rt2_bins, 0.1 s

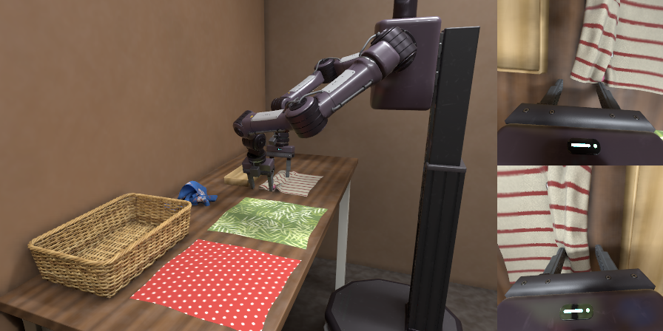R 489 -48 16, 0 14 -99, 100 0 0, 58. L 503 128 17, 0 -31 -95, -100 0 0, 66. Base. Camera 28 1334 489, 38 -88 -29, -92 -39 -3

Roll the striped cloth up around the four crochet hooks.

0 128 128 128 128 128 128 120 128 125 129 128 128 128 103 128 128 128
